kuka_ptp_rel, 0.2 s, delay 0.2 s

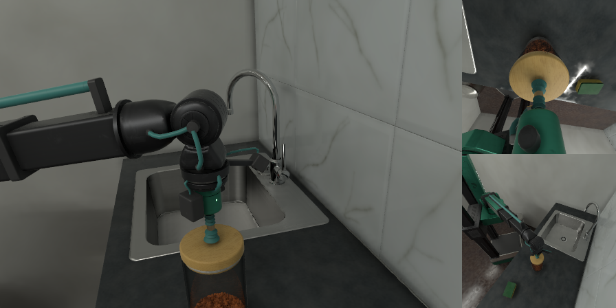R joints 65 98 127 147 0 -98 -50, 362 -679 354, 0 0 -100, -27 -96 0, 40. Torso joints 577. Camera 20 -948 661, 78 51 -36, 53 -85 -6

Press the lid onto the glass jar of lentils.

PTP_REL {A1 0.00, A2 2.67, A3 3.8, A4 3.6, A5 0.00, A6 -2.68, A7 0.00}
